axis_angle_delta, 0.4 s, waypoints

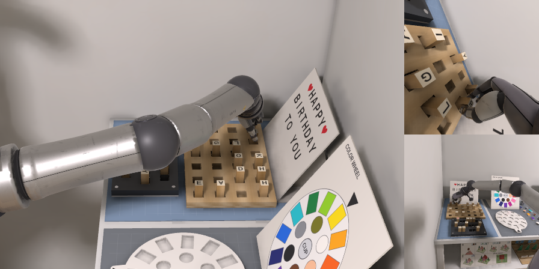R 695 -154 39, 27 -21 -94, 60 80 0, 5, tips 12 26 104, 13 50 105, 6 37 61, -8 34 55. Base. Camera -194 -986 927, 53 60 -60, 77 -64 4

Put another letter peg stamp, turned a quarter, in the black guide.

position: 0.0 0.0 3.3; rotation: 0.50 -0.48 -0.72 0.3; gripper: 0.0; thumb: 0.1 0.8 -0.2; index: 0.1 -0.7 -0.2; middle: 0.0 0.0 -0.3; ring: 0.0 0.0 -0.2
base: 0.0 0.0 0.0
